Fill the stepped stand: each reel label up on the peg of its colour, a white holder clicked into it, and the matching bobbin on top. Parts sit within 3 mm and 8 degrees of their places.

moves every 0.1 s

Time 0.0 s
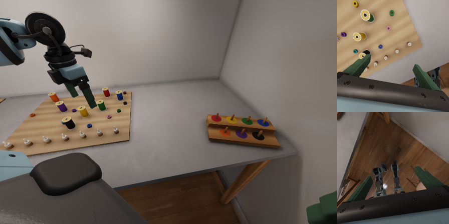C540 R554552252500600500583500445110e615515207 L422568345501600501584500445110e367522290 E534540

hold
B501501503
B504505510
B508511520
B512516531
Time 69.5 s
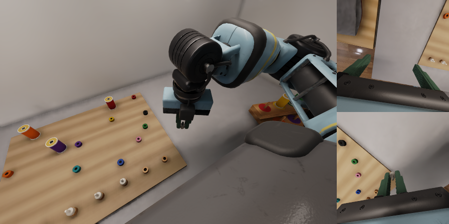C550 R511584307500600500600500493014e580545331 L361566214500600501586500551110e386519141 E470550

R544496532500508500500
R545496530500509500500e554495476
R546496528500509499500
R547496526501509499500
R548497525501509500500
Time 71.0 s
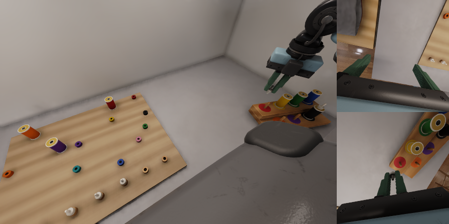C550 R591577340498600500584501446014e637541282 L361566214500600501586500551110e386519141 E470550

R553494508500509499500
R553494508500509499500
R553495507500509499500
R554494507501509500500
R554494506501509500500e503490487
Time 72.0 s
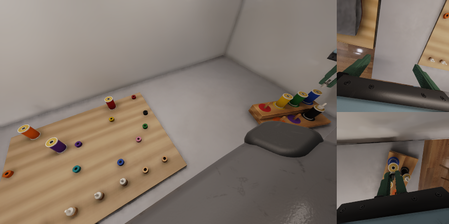C550 R641577346498600500564501423014e641536270 L361566214500600501586500551110e386519141 E470550

R505510500500501499500
hold
R500501500
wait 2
R499501501
R499503501
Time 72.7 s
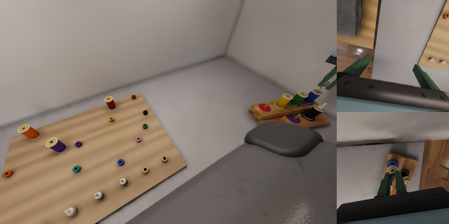C550 R642579346499600500564501423014e641536269 L361566214500600501586500551110e386519141 E470550

R499505501
R500506500
R500506500
R500506500
R500506500
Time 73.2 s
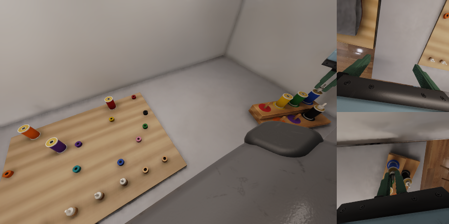C550 R642582346499600500564501423014e641536269 L361566214500600501586500551110e386519141 E470550

R500506500
R500507500
R500507500
R500508500
R500508500
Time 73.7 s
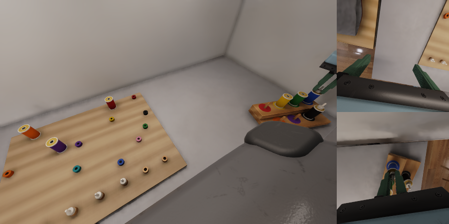C550 R642584346499600500564501423014e641536269 L361566214500600501586500551110e386519141 E470550

R500507500
R500509501
R500511501
R500501501
hold
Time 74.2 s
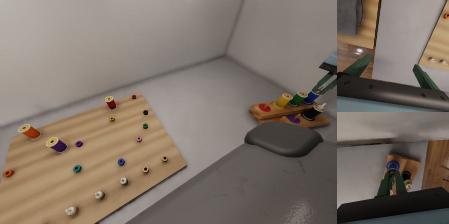C550 R642584346499600500564501423014e641536269 L361566214500600501586500551110e386519141 E470550

hold
hold
hold
R500501500
R500501500500500501517
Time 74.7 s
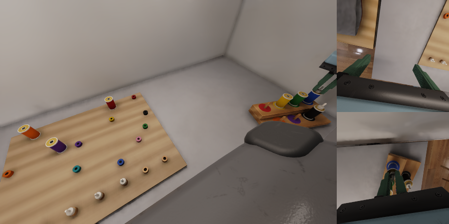C550 R642584346499600500564501423014e641535269 L361566214500600501586500551110e386519141 E470550

hold
hold
hold
R499493500
R499482500
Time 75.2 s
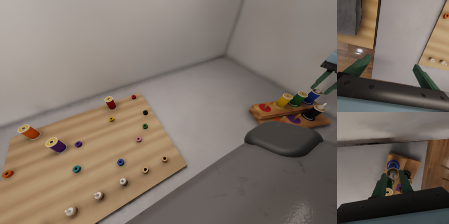C550 R642582346498600500564501423031e641535269 L361566214500600501586500551110e386519141 E470550

R499470500
R497458500
R489453499500497499500e496484506
R478455498500494499500e495476504
R466467496500492500500e495474500
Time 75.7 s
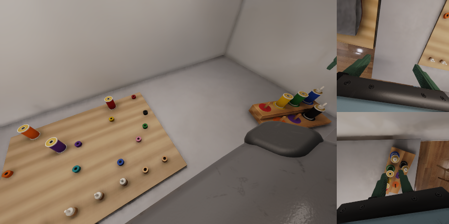C550 R635560345499600500568501427031e640529271 L361565214500600501586500551110e386519141 E470550

R455484495500491500500e495473496
R448499493500491500500e496480496
R445507492500491501500
R445511492500491501500
R445512492500490501500
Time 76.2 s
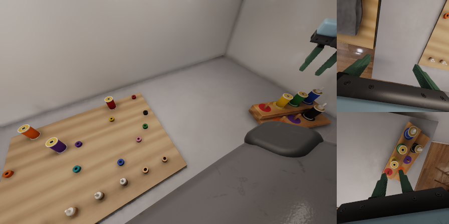C550 R607561341499600500580501439031e638521271 L361566214500600501586500551110e386519141 E470550

R446512491500490500500
R446510491500491501500
R446510490500491501500
R446510490500491501500
R446509489500491501500e487530540
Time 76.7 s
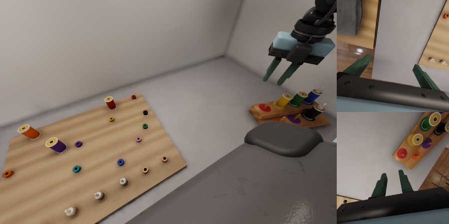C550 R578566335499600500589501454031e635528283 L361566214500600501586500551110e386519141 E470550

R446509488500491501500e482542547
R446508487500491500500e473548551
R447508485500491500500e465544550
R447508483499491501500e460533545
R448508482499491501500e461518538
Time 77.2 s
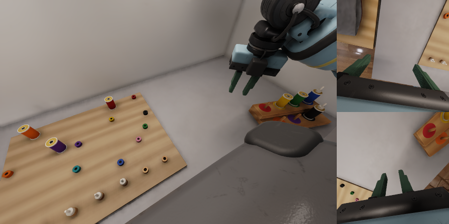C550 R549570327499600500595501470031e620550308 L361565214500600501586500551110e386519141 E470550

R448507481500491500500e459506535
R449507479500491500500e459499531
R449507476500490501500e460492527
R450507475499490501500e459487524
R452508473499491501500e456483521
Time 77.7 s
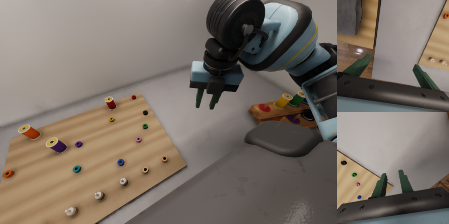C550 R522575315500600500599500488031e596549325 L361566214500600501586500551110e386519141 E470550

R453508472499491501500e454480518
R454508471500491501500e452484516
R454507469500491501500e444492513
R455508467499491501500e444492509
R456508466499491501500e444487504
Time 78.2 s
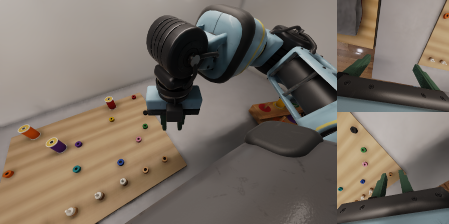C550 R498579298500600500600500504031e568541333 L361566214500600501586500551110e386519141 E470550

R457509466500491500500e443492501
R457509465500490500500e441500497
R458510464499490501500e443502492
R460512464499491501500
R463516466500491501500
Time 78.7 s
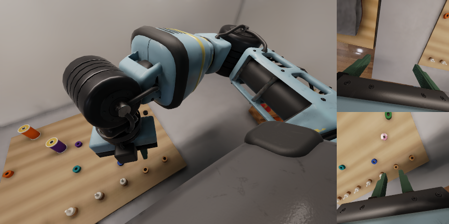C550 R476585279500600500598500522031e537539330 L361566214500600501586500551110e386519141 E470550

R466521469500491500500
R474522476500493500500
R486519487500496501500
R495513495500498501500
R499507499
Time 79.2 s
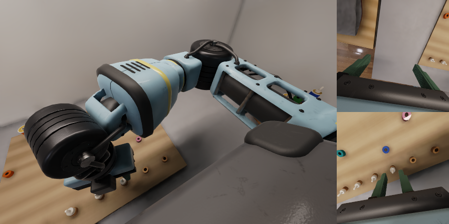C550 R466594270500600500595500531031e522545324 L361566214500600501586500551110e386519141 E470550

R499502500
hold
R500500500
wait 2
R501507500
R501515500
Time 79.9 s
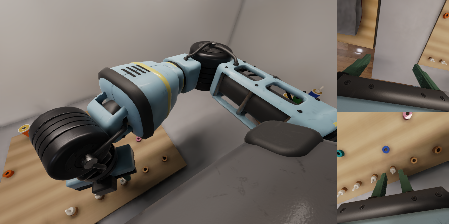C550 R466597270500600500595500531031e522546324 L361566214500600501586500551110e386519141 E470550

R501517500
R500514500
R500509500
R500505500
R500502500
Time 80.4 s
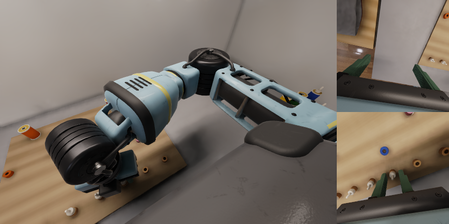C550 R466602270500600500595500531031e522550324 L361566214500600501586500551110e386519141 E470550

hold
R500500500499500500470
hold
R500500501500500500500
hold
hold
